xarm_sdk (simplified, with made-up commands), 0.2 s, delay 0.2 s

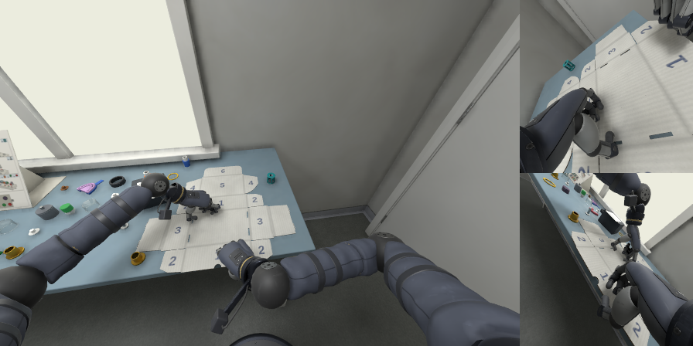R 346 57 16, 18 12 -98, 78 59 22, 6, tips 18 32 106, 18 62 108, 6 43 74, -10 40 66, -22 39 60. L 543 160 -2, 2 3 -100, -28 96 2, 29, tips 16 -16 107, 16 -77 106, 6 -44 75, -10 -40 66, -22 -39 60. Base. Camera 128 -9 552, 76 -8 -64, -10 -99 0
right.set_servo_cartesian([346.5, 57.2, 15.7, 167.5, 0.4, 126.8])
right.set_gripper_position(51)
right.move_thumb(17.6, 31.9, 106.4)
right.move_index(18.0, 62.1, 107.5)
right.move_middle(6.2, 43.3, 74.4)
right.move_ring(-9.9, 40.3, 66.2)
right.move_little(-21.6, 39.0, 59.7)
left.set_servo_cartesian([543.4, 159.9, -1.6, 178.8, 1.2, -164.0])
left.set_gripper_position(261)
left.move_thumb(15.8, -16.1, 106.7)
left.move_index(16.2, -77.4, 106.1)
left.move_middle(6.1, -43.7, 74.5)
left.move_ring(-10.0, -40.4, 65.9)
left.move_little(-21.7, -38.9, 59.7)
base.move(0.0, 0.0, 0.0)

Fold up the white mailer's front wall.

right.set_servo_cartesian([352.0, 57.7, 13.6, 167.8, 0.2, 126.7])
right.set_gripper_position(57)
right.move_thumb(17.7, 31.8, 106.4)
right.move_index(17.6, 62.2, 107.4)
right.move_middle(6.1, 43.2, 74.5)
right.move_ring(-9.9, 40.6, 66.4)
right.move_little(-21.3, 39.7, 59.2)
left.set_servo_cartesian([542.6, 161.0, -21.3, 178.3, 0.3, -164.3])
left.set_gripper_position(271)
left.move_thumb(16.1, -15.6, 107.1)
left.move_index(15.3, -78.4, 109.0)
left.move_middle(6.1, -43.7, 74.6)
left.move_ring(-9.3, -39.9, 66.1)
left.move_little(-21.4, -38.9, 59.8)
